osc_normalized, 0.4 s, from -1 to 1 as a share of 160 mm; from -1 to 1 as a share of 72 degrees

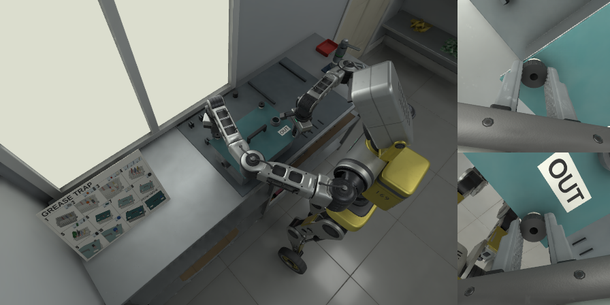R 344 -26 186, 0 0 -100, 87 -49 0, 26. L 598 228 188, -1 0 -100, -82 -57 1, 26. Base. Camera 90 721 1219, 34 -38 -86, -73 -68 1

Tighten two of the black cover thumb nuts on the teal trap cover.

[0.008, 0.000, -0.002, 0.000, 0.000, -0.662, 0.71, -0.002, -0.002, -0.001, 0.001, 0.000, -0.661, 0.71, 0.000, 0.000, 0.000]
